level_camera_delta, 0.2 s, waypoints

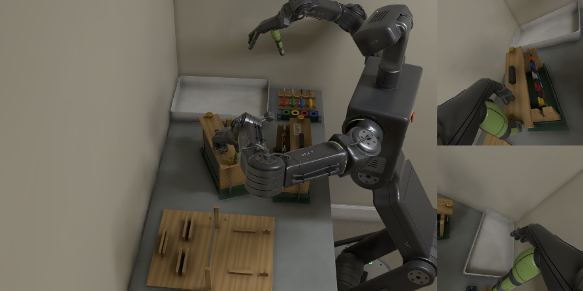R 164 1059 1700, 0 100 0, -92 0 39, 96, tips 15 -12 123, 21 106 124, 4 106 125, -13 107 122, -28 104 102. L 26 1213 1311, 0 100 0, 61 0 -79, 42, tips 20 -18 125, 23 -75 126, 6 -75 125, -10 -40 66, -21 -39 59. Base. Camera 1390, -1 67 74, 100 1 0

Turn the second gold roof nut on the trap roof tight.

R499501500 L492501492500500500499t494499500i500500500m500499500r500500500l500500500 B500500500
